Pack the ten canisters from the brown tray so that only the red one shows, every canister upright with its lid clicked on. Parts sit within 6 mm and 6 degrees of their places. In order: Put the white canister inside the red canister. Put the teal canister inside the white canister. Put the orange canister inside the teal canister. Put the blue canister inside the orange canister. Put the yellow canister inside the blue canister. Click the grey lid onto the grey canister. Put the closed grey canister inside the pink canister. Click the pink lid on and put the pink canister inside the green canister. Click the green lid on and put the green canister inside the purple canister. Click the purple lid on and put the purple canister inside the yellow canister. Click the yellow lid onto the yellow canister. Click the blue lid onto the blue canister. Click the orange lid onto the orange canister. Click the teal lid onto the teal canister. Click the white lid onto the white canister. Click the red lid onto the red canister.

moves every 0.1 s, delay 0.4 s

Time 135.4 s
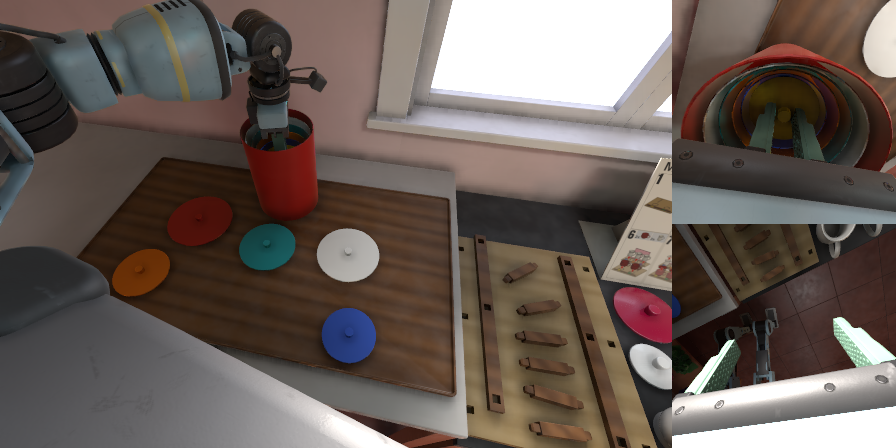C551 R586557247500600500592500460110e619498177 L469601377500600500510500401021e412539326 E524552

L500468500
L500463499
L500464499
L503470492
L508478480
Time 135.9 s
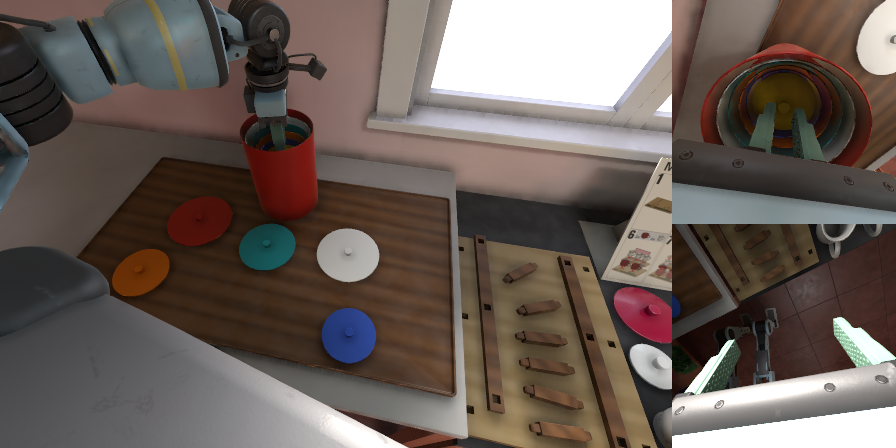C551 R586557247500600500592500460110e619498177 L469594377500600500510500401021e412537326 E524552

L513486468
L517495457
L520501451e494496499
L520505451e497497499
L520509451e500500500
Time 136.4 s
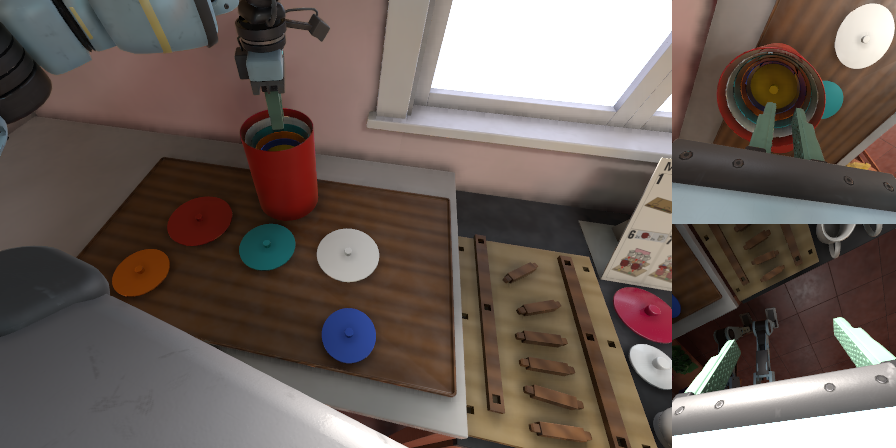C551 R586557247500600500592500460110e619498177 L472578371500600500510500401021e411530325 E524552

L519513454
L518519457
L517527460
L516533462
L515535463
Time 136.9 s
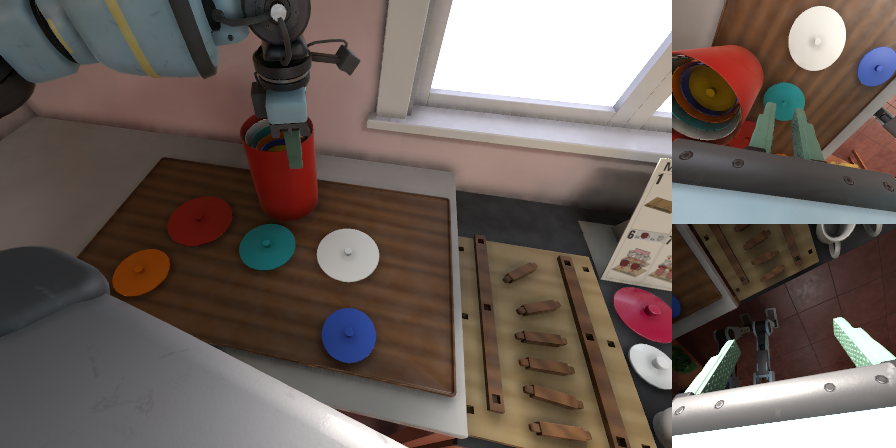C551 R586558247500600500592500460110e619498177 L482580346500600501510501401021e408529324 E524552

L516536461
L516535462e520514505
L516535462
L516535462
L515534463
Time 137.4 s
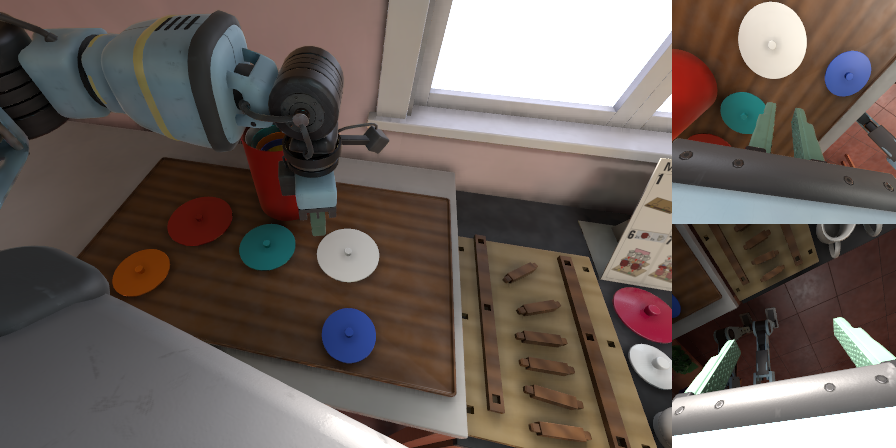C551 R586558247500600500592500460110e619498177 L491596324500600500510500401021e413535326 E524552

L514531466
L512526472
L509519480
L505511487
L502504495
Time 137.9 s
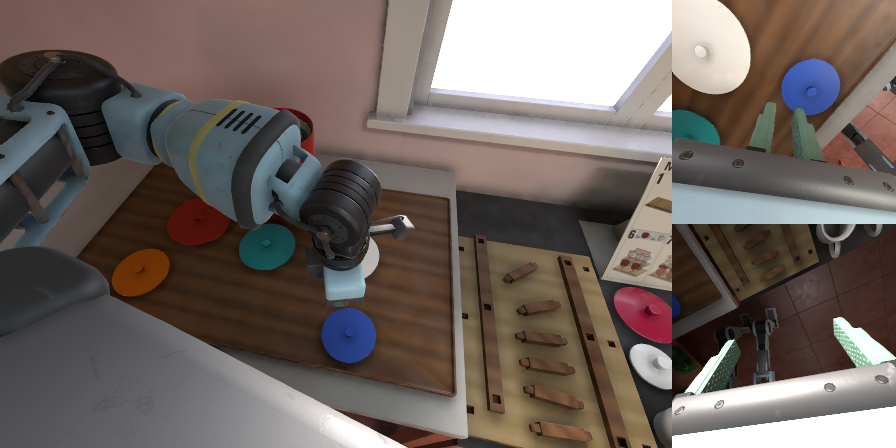C551 R586557247500600500592500460110e619498177 L499615304500600500510500401021e426544328 E524552

hold
hold
L500500500
L500503500500500500507
L499509500
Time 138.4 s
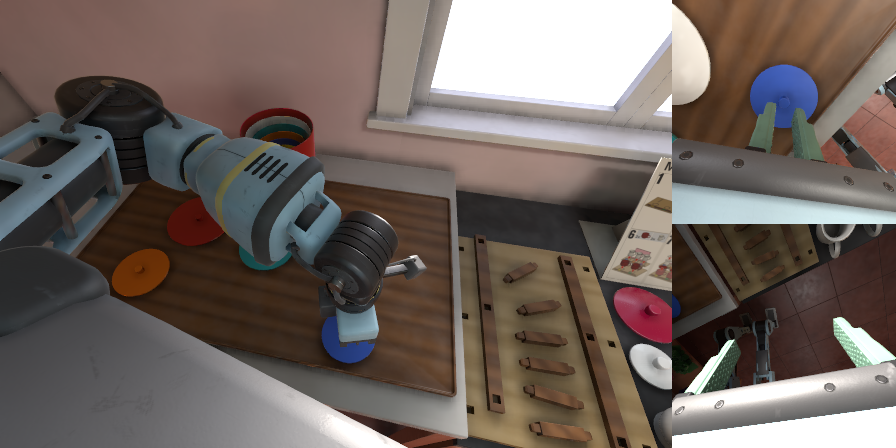C551 R586557247500600500592500460110e619498177 L503622296500600500510500401021e434551328 E524552

L499514500e502504499
L500516500
L500514501
L500512500
L500508500
hold
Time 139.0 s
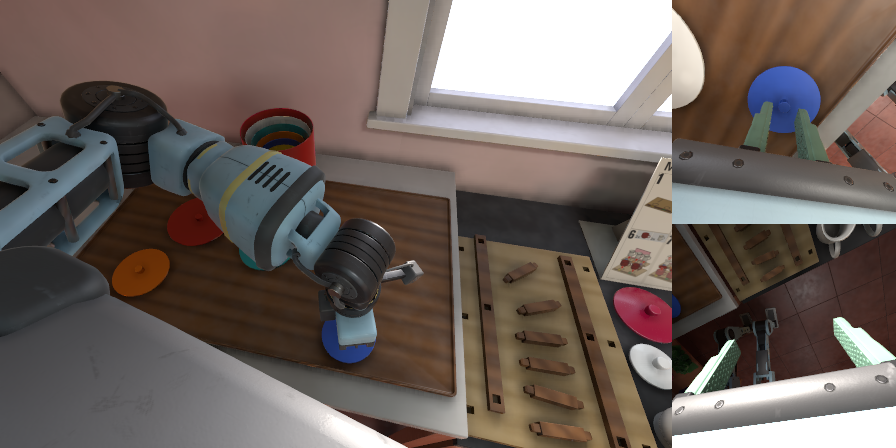C551 R586557247500600500592500460110e619498177 L502626296500600500510500401028e435553328 E524552

hold
hold
L500500500500500500482
hold
hold
hold
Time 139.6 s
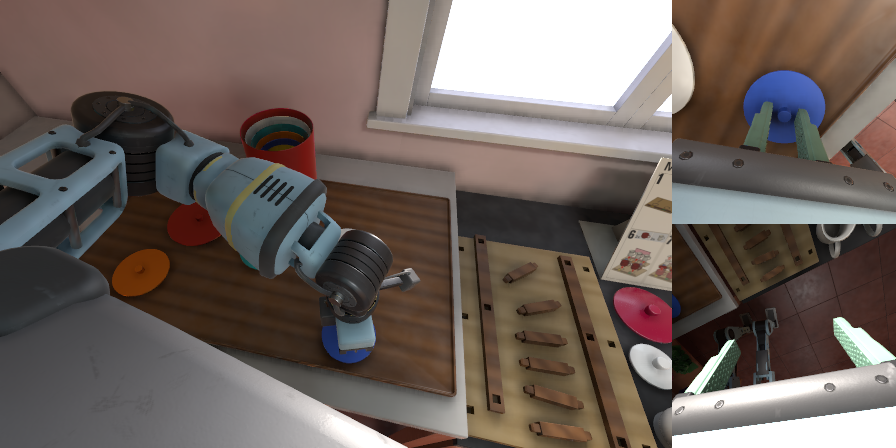C551 R586557247500600500592500460110e619498177 L502631296500600500510500401028e435555327 E524552

L499496501
L497488503
L492480508
L485473514
L480467520
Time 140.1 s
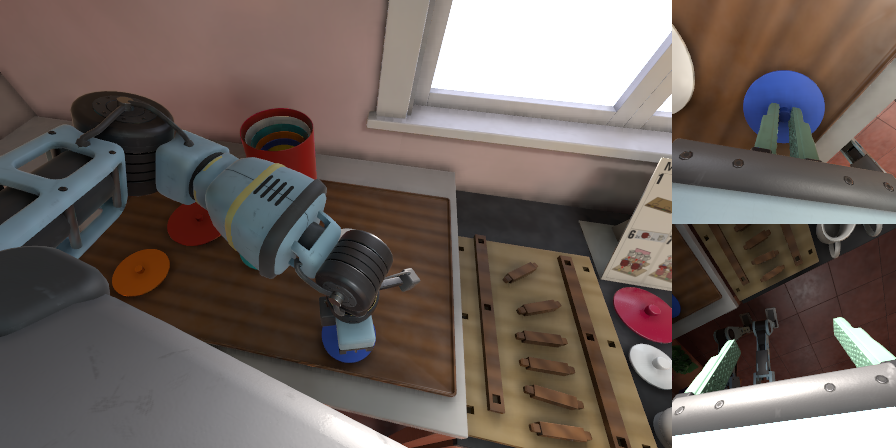C551 R586557247500600500592500460110e619498177 L502631296500600500510500401014e435555327 E524552

L477464525
L476462528e467473496
L477462529e469474494
L478461530500500501500e469477493
L479462530e472480492
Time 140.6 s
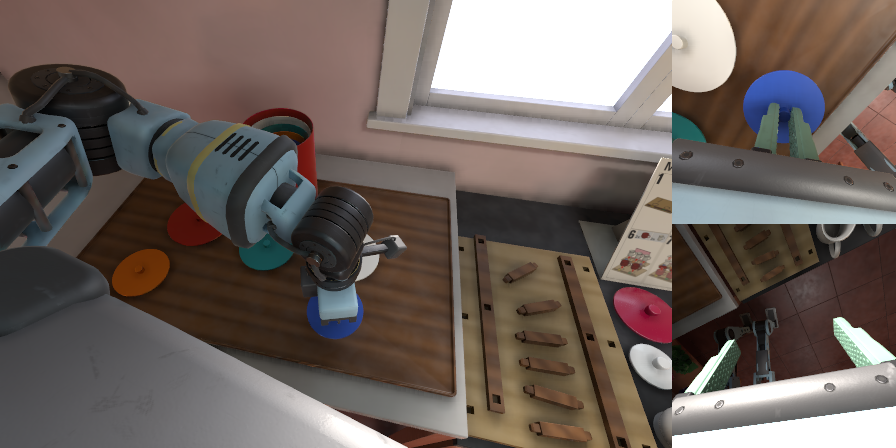C551 R586557247500600500592500460110e619498177 L495617303500600500510500401014e426548328 E524552

L480462531
L482462532
L484463532
L485464532
L486471534
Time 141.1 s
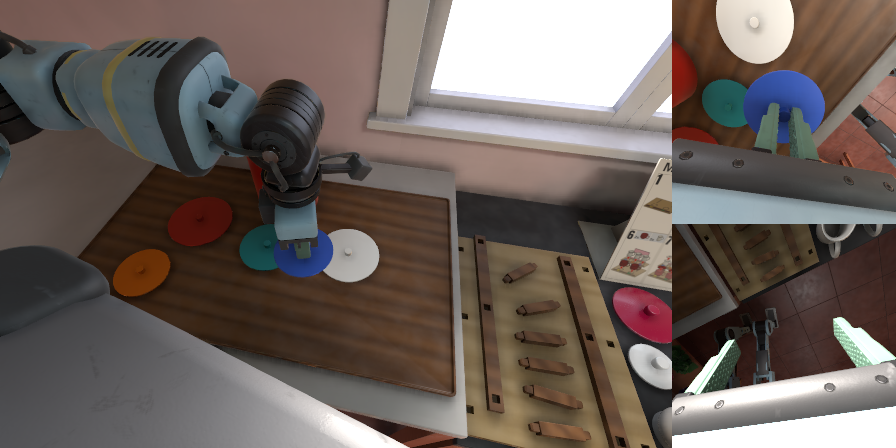C551 R586558247500600500592500460110e620498177 L483596319500600500510500401014e408536325 E524552

L486479540
L487485545
L488488548
L491489551e510494503
L493492552e517494506
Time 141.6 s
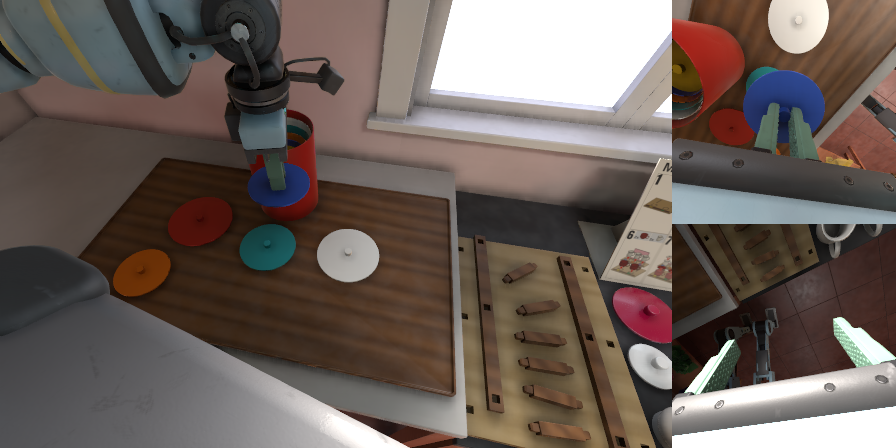C551 R586558247500600500592500460110e620498177 L475578338500600500510500401014e400529321 E524552

L496498549e520498507
L498505545
L500512534
L501516519
L501514508
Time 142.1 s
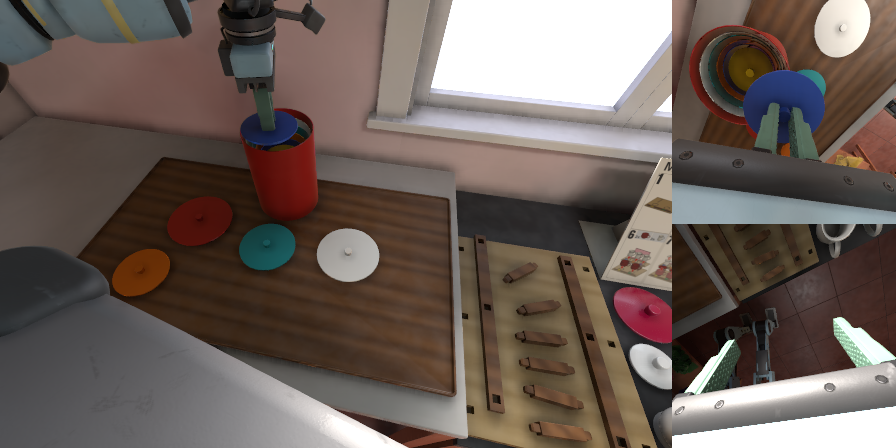C551 R586557247500600500592500460110e619498177 L469572364500600499510499401014e404526322 E524552

L500507503
hold
hold
hold
hold
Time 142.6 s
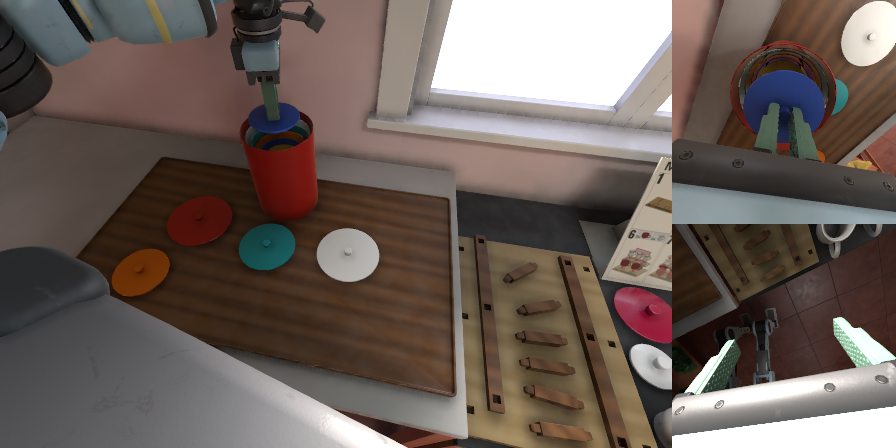C551 R586557247500600500592500460110e619498177 L469577377500600500510500401014e412528325 E524552

L501509500
L501518501
L500524501
L500525501
L500523500
L500518500
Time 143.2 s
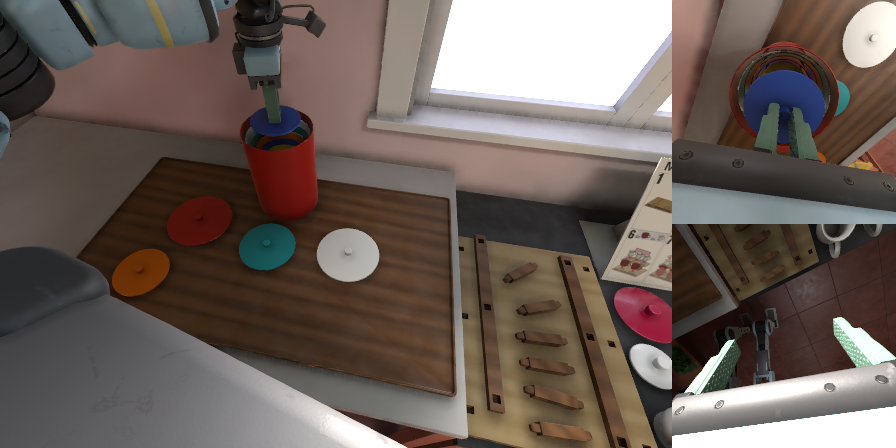C551 R586557247500600500592500460110e619498177 L469580377500600500510500401014e412529325 E524552

L500513500
L500511500
L500510500
L500510500
L500510500
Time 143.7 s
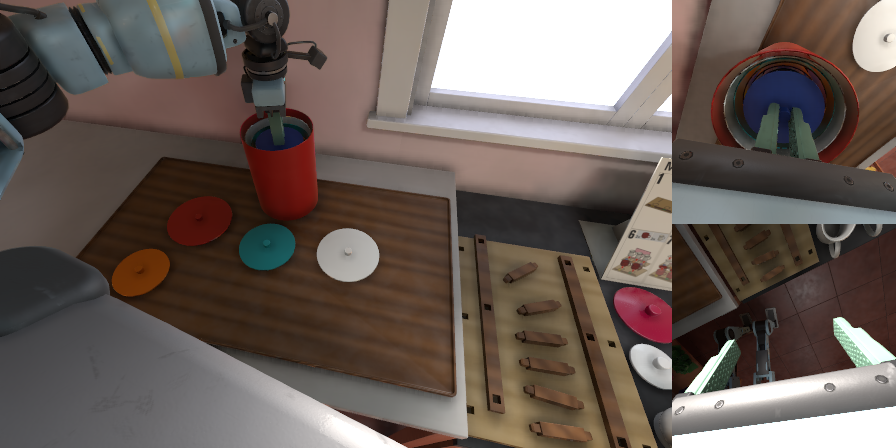C551 R586557247500600500592500460110e619498177 L469592377500600500510500401014e412535326 E524552

L500511500
L500511500
L500513500
L499518500499500500500
L499521499
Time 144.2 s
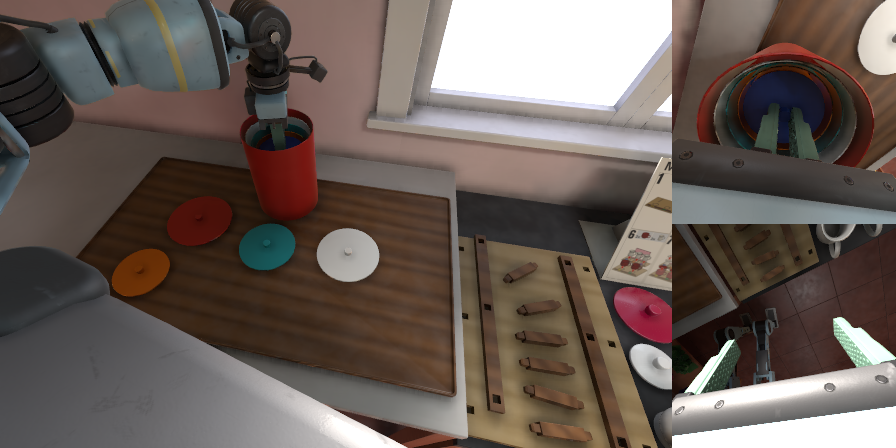C551 R586557247500600500592500460110e619498177 L469597377500600501510501401014e412537326 E524552

hold
hold
L499520500
hold
L499519499
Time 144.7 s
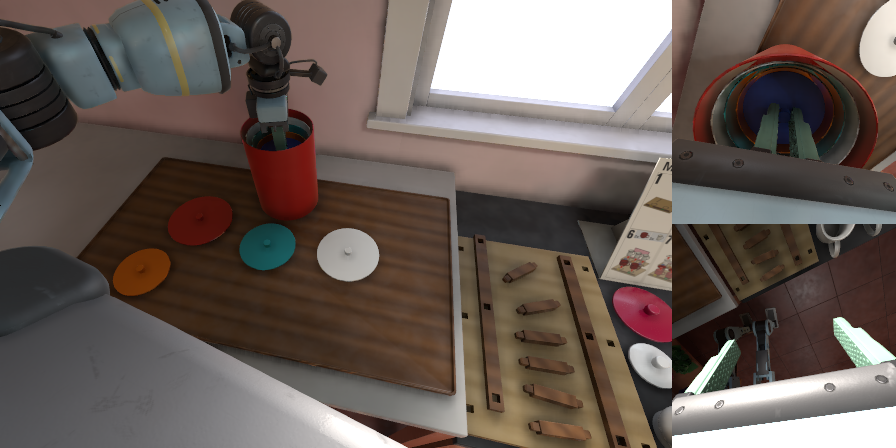C551 R586557247500600500592500460110e619498178 L469598378500600501511501401014e412538327 E524552

L499513499
L499506499
L499502499
L499499499e499495499
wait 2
L500499500
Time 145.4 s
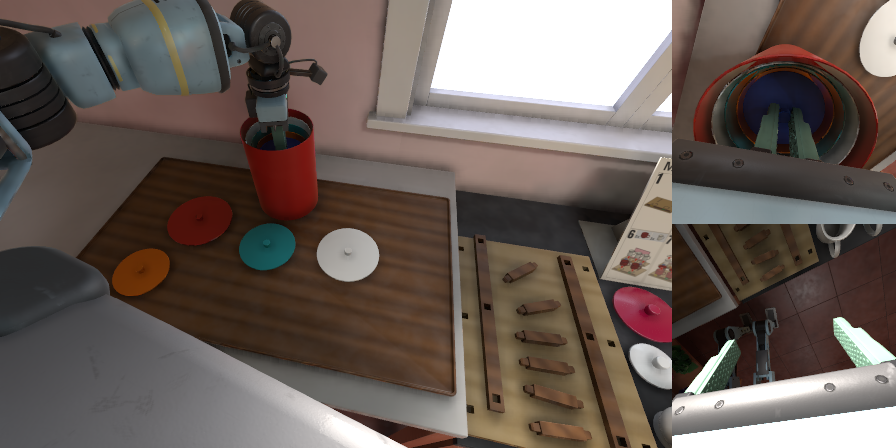C551 R586557247500600500592500460110e619498177 L469598378500600501511501401014e412538326 E524552

hold
L500499500500500500510
L500499500500500500508
hold
L500500500
hold
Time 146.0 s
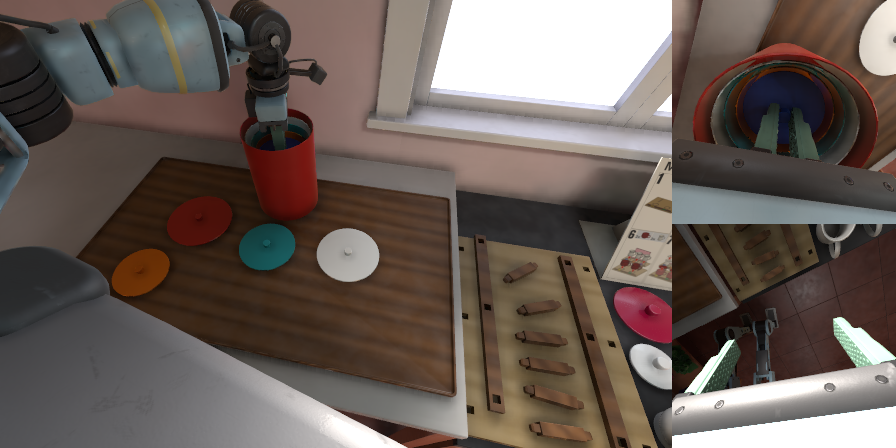C551 R586557247500600500592500460110e619498177 L469598377500600500510500401014e412537326 E524552

hold
L500499500
L500492500
L500483500
L500474500
L500469499
L498469498
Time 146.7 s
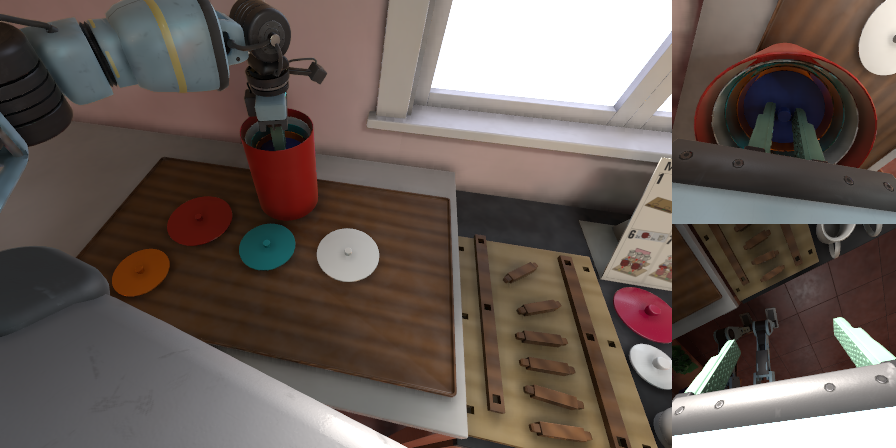C551 R586557247500600500592500460110e619498177 L469598377500600500510500401022e412537326 E524552

L494472496
L484479489
L474486481
L465494474
L460501470
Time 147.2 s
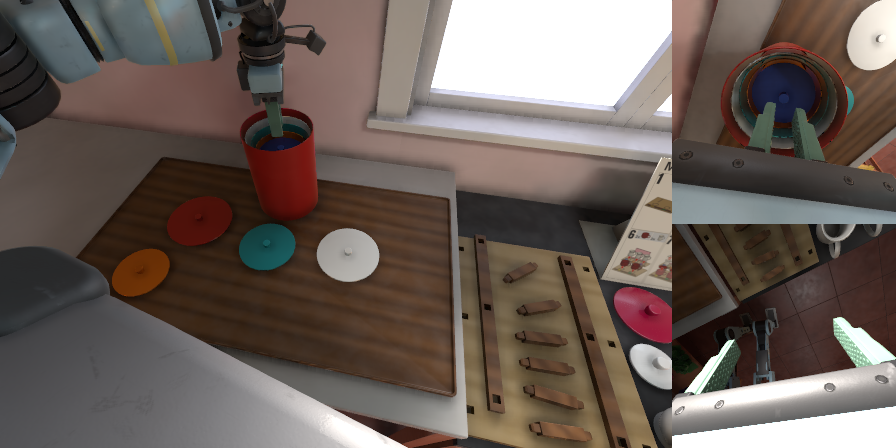C551 R586557247500600500592500460110e619498177 L469584377500600500510500401022e411531325 E524552

L458505469e454504474
L459507470e458504473
L463512472e462507473
L466518474
L468525476
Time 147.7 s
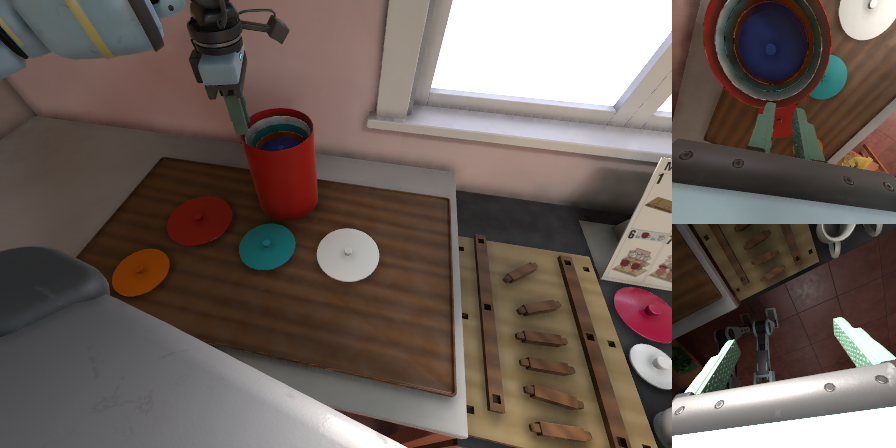C551 R586557247500600500592500460110e619498177 L454578366500600501510501401022e394530318 E524552

L468531477
L468534477
L468535477
L469534477
L469534477
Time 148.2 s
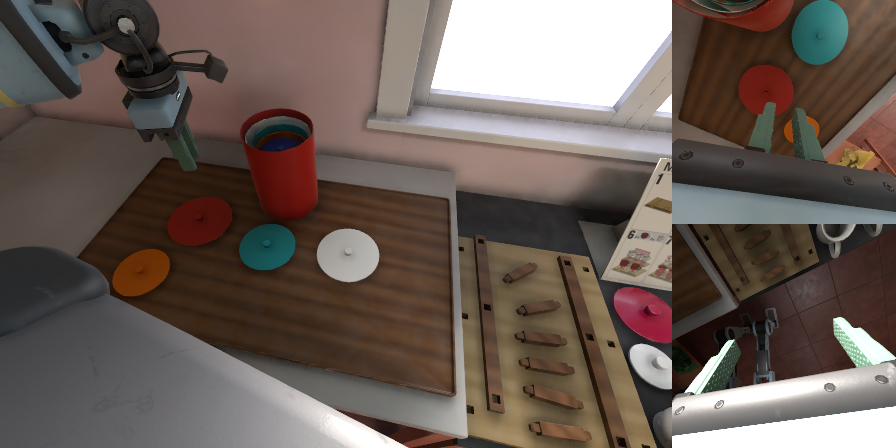C551 R586558247500600500592500460110e619498177 L434586351500600500510500401022e374535303 E524552

L469534476
L470533477
L471531479
L475527482e492502476
Re501502500 L481521486e493503482
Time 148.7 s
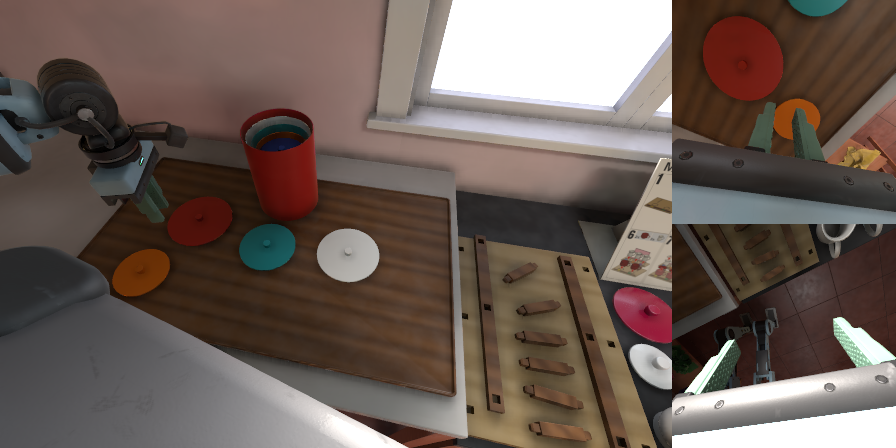C551 R586558247500600500592500460110e619498177 L417605338500600500510500401022e361540287 E524552

L487515490
L493507495
hold
hold
hold
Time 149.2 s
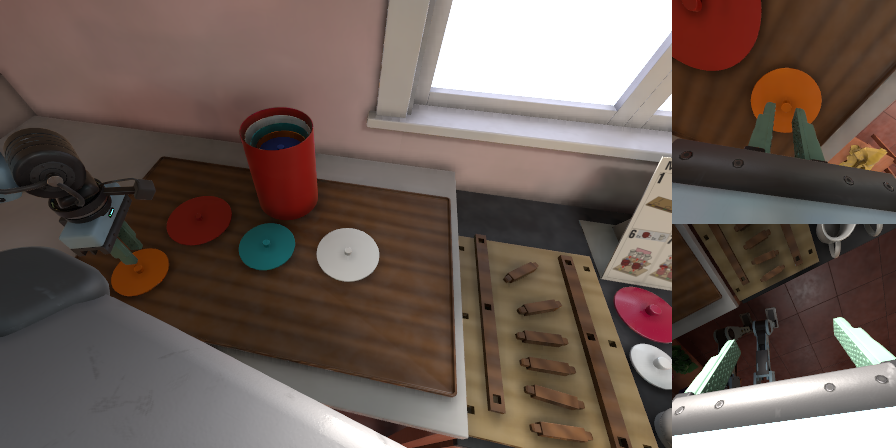C551 R585557247500600500592500460110e620498177 L403620327500600500510500401022e355540273 E524552

L500506501500500500506
L500512501
L500515500
L500515500
L500513500
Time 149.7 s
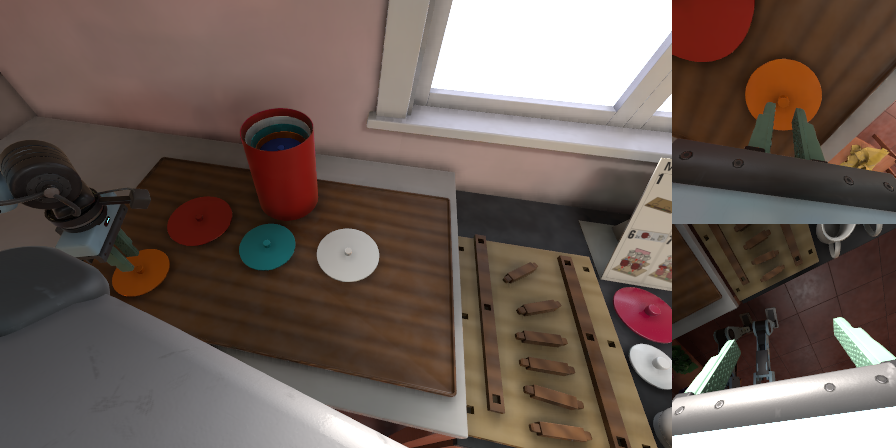C551 R586557247500600500592500460110e620498177 L401622326500600500510500401023e354541271 E524552

L500510500
L500506500
hold
hold
hold
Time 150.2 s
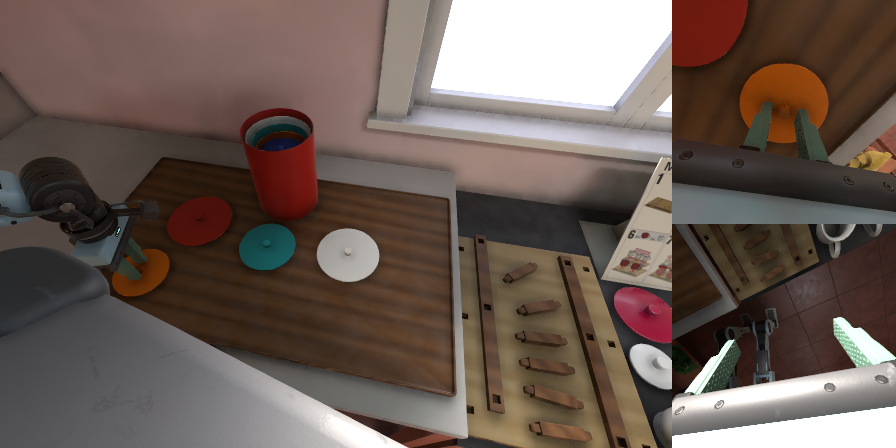C551 R586557247500600500592500460110e620498177 L401630326500600500510500401028e355541274 E524552

L500499500500500500482
hold
hold
hold
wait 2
L500496500
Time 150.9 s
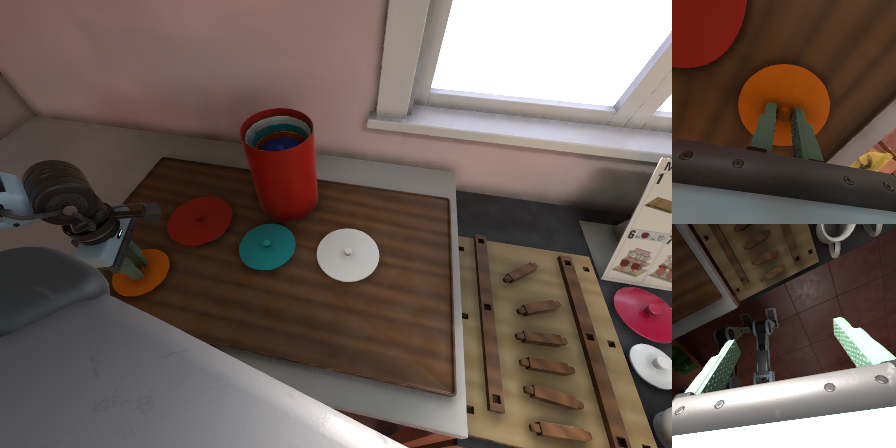C551 R586557247500600500592500460110e620498177 L401631326500600500510500401015e355541275 E524552

L500488500
L503479503
L509474506
L516470511
L522465517
L526462520
L528460520
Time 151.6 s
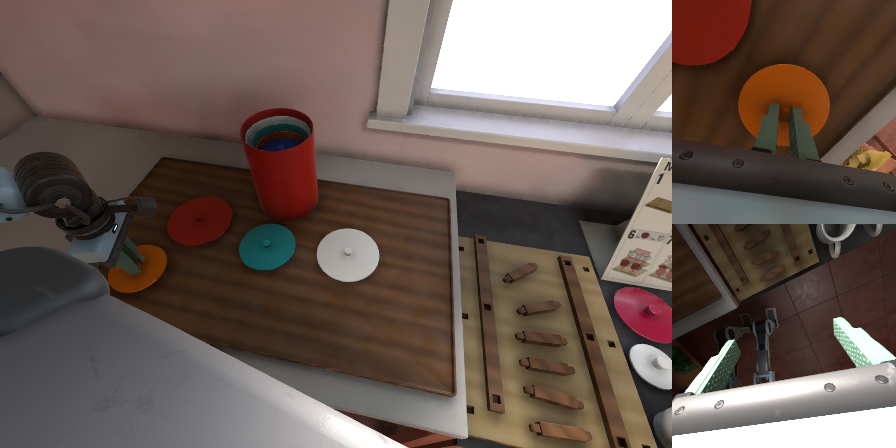C551 R586557247500600500592500460110e620498177 L401626327500600500510500401014e355540273 E524552

L528459520
L528459521
L528460521
Re500500501 L529460521e521488531
L528461520
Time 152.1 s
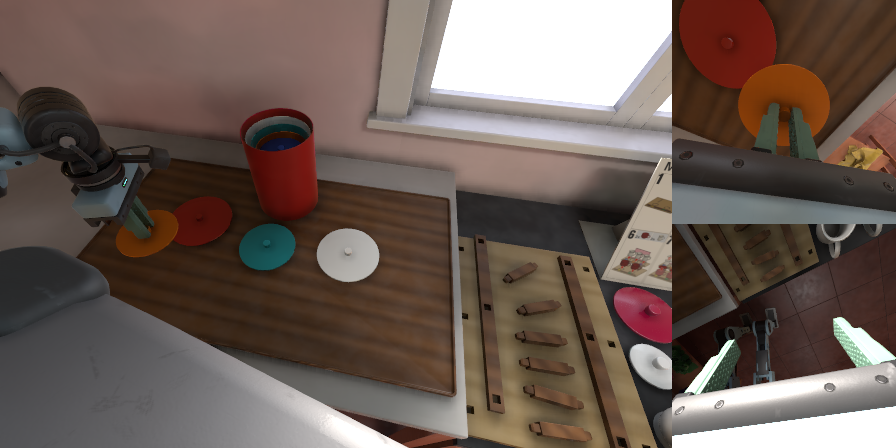C551 R586557247500600500592500460110e620498177 L413606335500600500510500401014e359540282 E524552

L526465520
L528474521
L534482525
L540487529
L542488531
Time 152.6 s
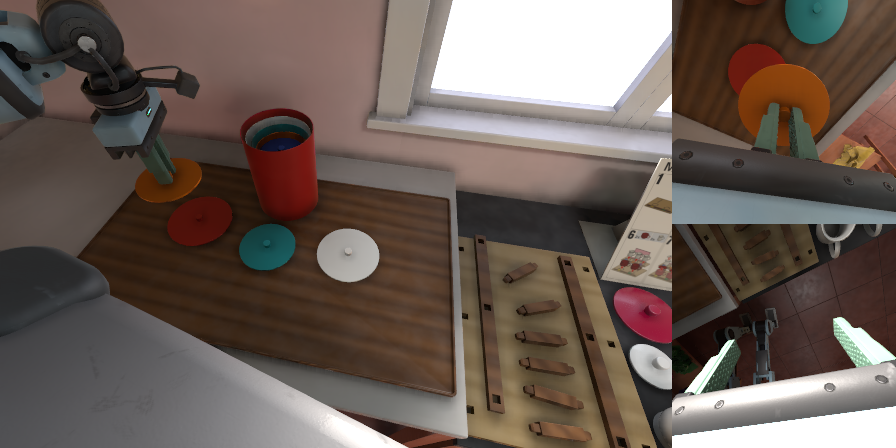C551 R586557247500600500592500460110e620498177 L429584347500600500510500401014e369535298 E524552

L542490531
L542493531e547490525
L540498529e544493520
L536505527e541498516
L527512520e531502511
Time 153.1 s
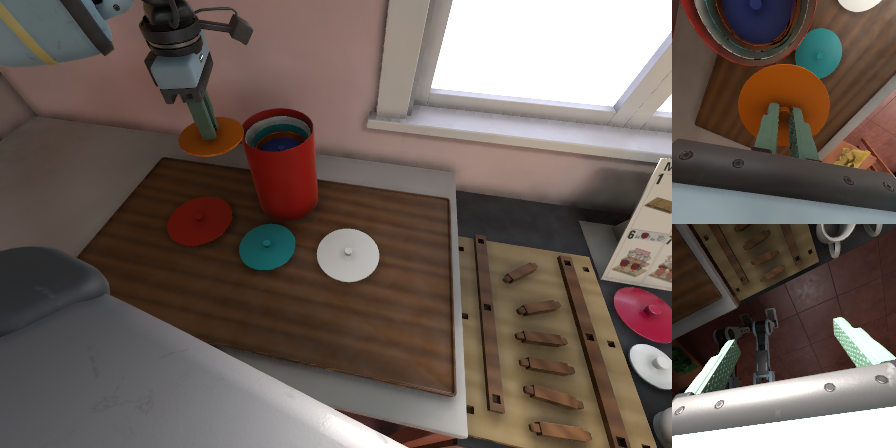C551 R586558247500600500592500460110e620499177 L448574361500600499510499401014e388530314 E524552

L515516512
L506513506
hold
hold
hold
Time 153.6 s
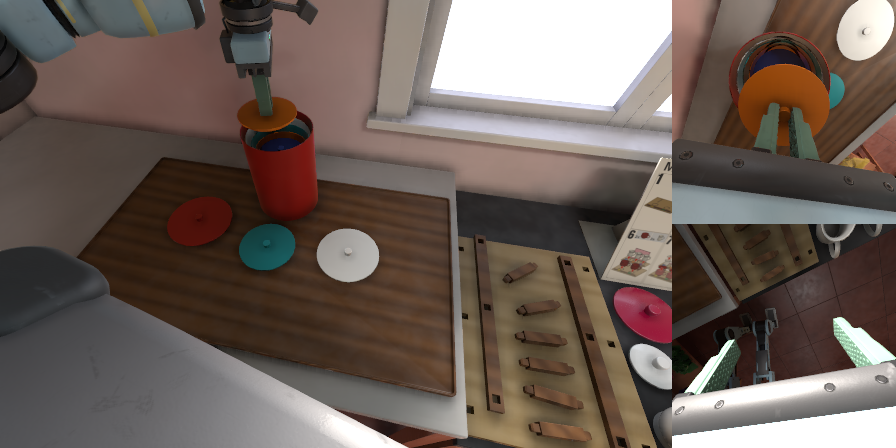C551 R586558247500600500592500460110e620499177 L468575375500600500510500401014e410528325 E524552

L500508500
L501516501
L500520501
L500520501
L500517500
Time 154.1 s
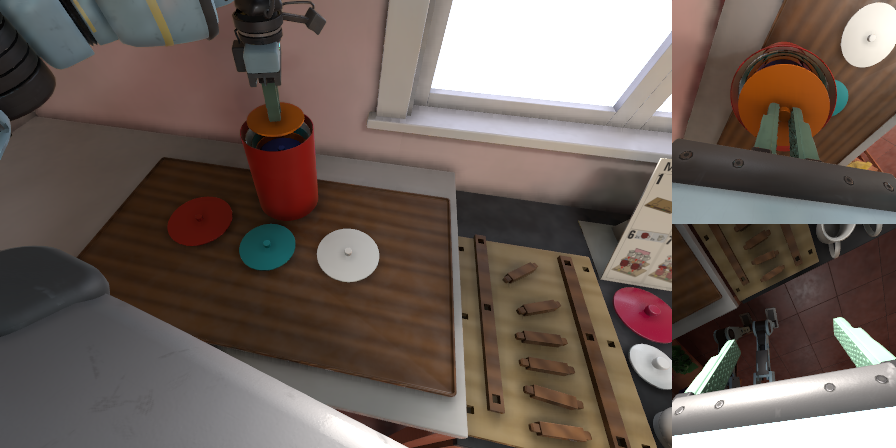C551 R586558247500600500592500460110e620499177 L469578377500600500510500401014e412529325 E524552

L500513499
L500511500
L500510500
L500509500
L500509500
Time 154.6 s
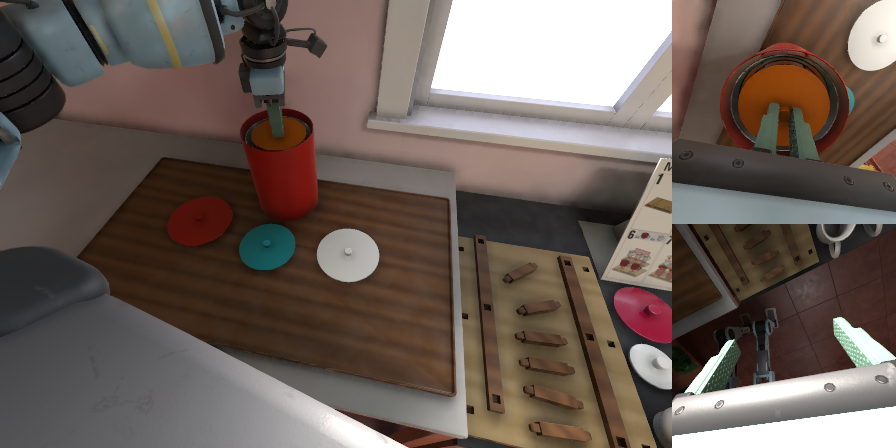C551 R586558247500600500592500460110e620499177 L469587377500600500510500401014e412533326 E524552

L500509500
L500510500
L500510500
L500515500
L499519500
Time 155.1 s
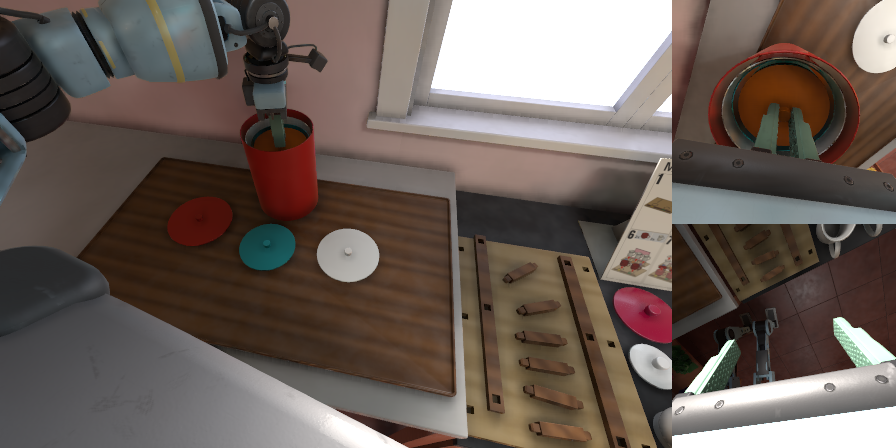C551 R586558247500600500592500460110e620499177 L469593377500600500510500401014e412536326 E524552

L499522500
hold
hold
hold
L498513500
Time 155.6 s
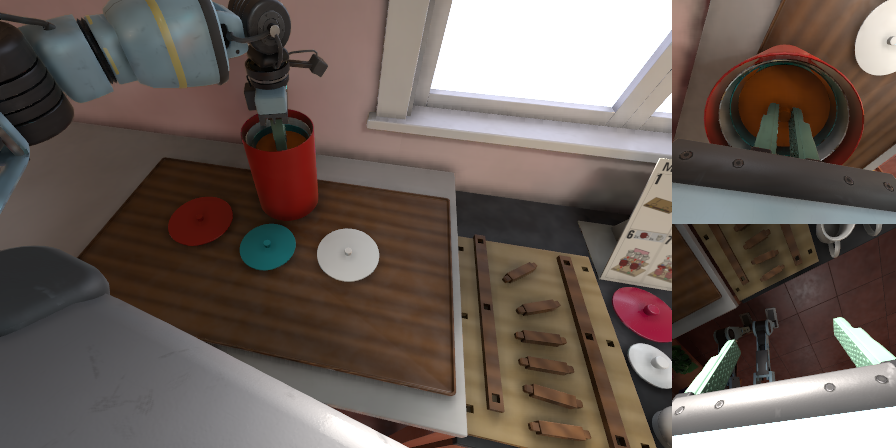C551 R586558247500600500592500460110e620499178 L470595378501600501510501401014e412537327 E524552

L498507500
L499502500
L499499499
hold
hold
hold
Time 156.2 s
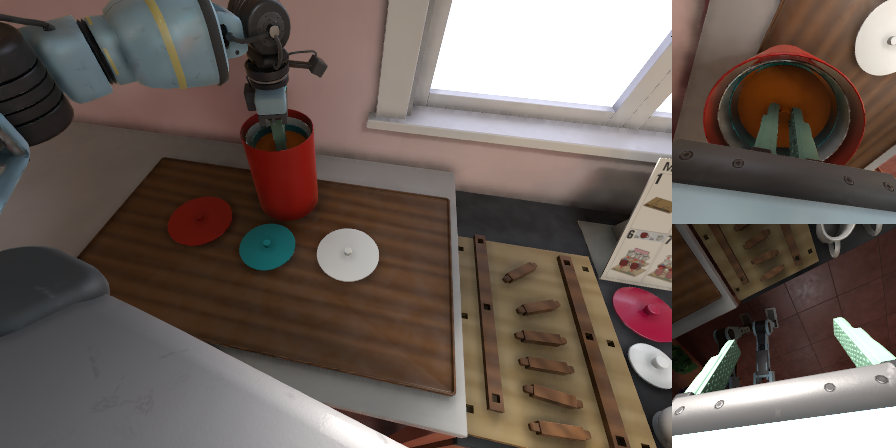C551 R586558247500600500592500460110e620499177 L470595378501600501510501401014e412537326 E524552

L500499500499500500510
L500499500499500500507
hold
hold
hold
hold
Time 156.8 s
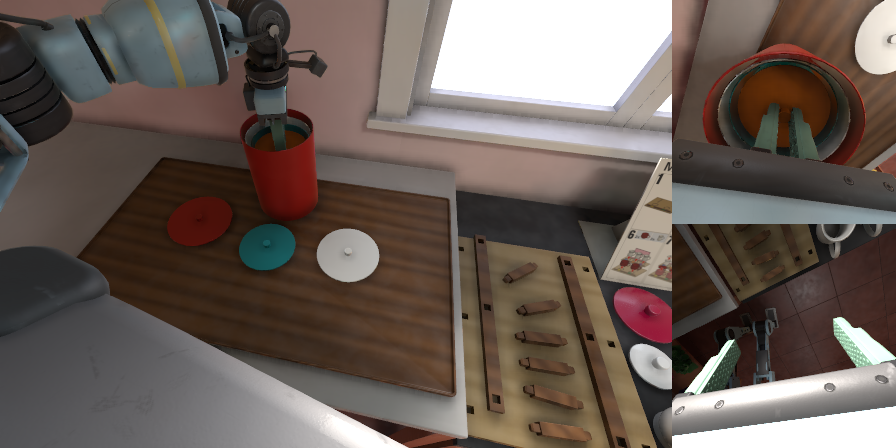C551 R586557247500600500592500460110e620499177 L469595377500600500510500401015e412537326 E524552

L500496500
L500488500
L500479500
L500472500
L499471496
L497475488500502500500e492485497
